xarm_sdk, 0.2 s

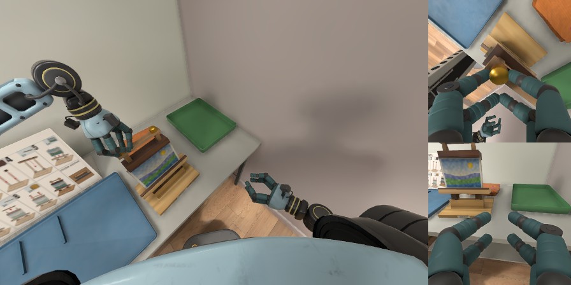R 297 -184 166, 71 67 -21, 68 -73 0, 22, tips 19 -19 131, 19 19 131, -19 19 131, -19 -19 131. L 419 226 322, -17 -16 -97, 97 -20 -14, 20, tips 18 17 131, 19 -19 131, -19 -6 126, -19 6 126. Base. Camera 125 -12 697, 58 -10 -81, -17 -99 0
right.set_servo_cartesian([297.0, -184.5, 165.9, -179.0, -77.6, 42.2])
right.set_gripper_position(166)
right.move_thumb(18.6, -18.8, 130.6)
right.move_index(18.6, 19.2, 130.9)
right.move_middle(-18.6, 19.3, 131.1)
right.move_ring(-18.6, -19.1, 130.8)
left.set_servo_cartesian([419.0, 226.0, 322.4, -172.1, 10.6, 79.7])
left.set_gripper_position(150)
left.move_thumb(18.2, 17.1, 130.5)
left.move_index(18.6, -18.8, 131.0)
left.move_middle(-18.6, -6.2, 126.1)
left.move_ring(-18.6, 6.0, 126.1)
base.move(0.0, 0.0, 0.0)

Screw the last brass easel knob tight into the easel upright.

right.set_servo_cartesian([296.7, -184.3, 166.0, -179.4, -77.6, 42.5])
right.set_gripper_position(168)
right.move_thumb(18.6, -19.0, 130.6)
right.move_index(18.6, 19.1, 131.6)
right.move_middle(-18.6, 19.4, 131.3)
right.move_ring(-18.6, -18.6, 130.9)
left.set_servo_cartesian([409.0, 232.7, 324.4, -179.9, 13.2, 42.5])
left.set_gripper_position(35)
left.move_thumb(18.2, 4.9, 125.8)
left.move_index(18.6, 1.4, 122.6)
left.move_middle(-18.6, -0.2, 123.2)
left.move_ring(-18.6, 0.1, 123.2)
base.move(0.0, -0.1, 0.0)
